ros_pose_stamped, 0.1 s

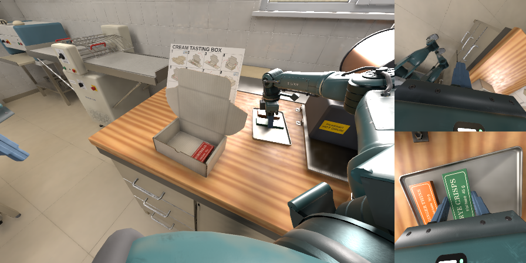R 463 -577 18, -16 -19 -97, -76 65 0, 50. L 468 245 182, -2 -19 -98, 86 -51 8, 0. Base. Head -25 41. Camera 106 -35 441, 68 -31 -66, -42 -91 0
right_pose: {position: {x: 0.4630, y: -0.5766, z: 0.0181}, orientation: {x: 0.418, y: -0.900, z: 0.052, w: 0.113}}
right_gripper: {position: 0.0503}
left_pose: {position: {x: 0.4681, y: 0.2452, z: 0.1825}, orientation: {x: 0.866, y: 0.491, z: -0.056, w: 0.081}}
left_gripper: {position: 0.0000}
base: {forward: 0.0000, left: 0.0000, turn_left: 0.000}
head: {pan: -0.429, tilt: 0.721}

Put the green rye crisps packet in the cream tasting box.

right_pose: {position: {x: 0.4624, y: -0.5768, z: 0.0241}, orientation: {x: 0.418, y: -0.900, z: 0.052, w: 0.113}}
right_gripper: {position: 0.0440}
left_pose: {position: {x: 0.4682, y: 0.2449, z: 0.1826}, orientation: {x: 0.866, y: 0.491, z: -0.056, w: 0.080}}
base: {forward: 0.0000, left: -0.0001, turn_left: 0.000}
